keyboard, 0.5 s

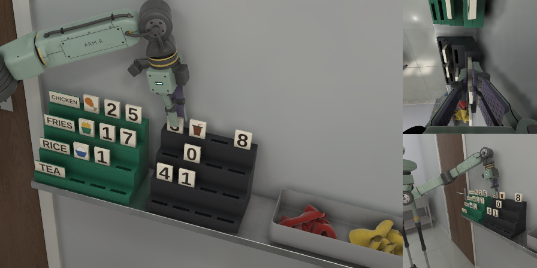R -13 805 1132, 19 98 2, 30 -7 95, 6. Camera 1782, 3 60 80, 100 -6 0

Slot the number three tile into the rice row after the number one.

> a2 r23 s5 x6
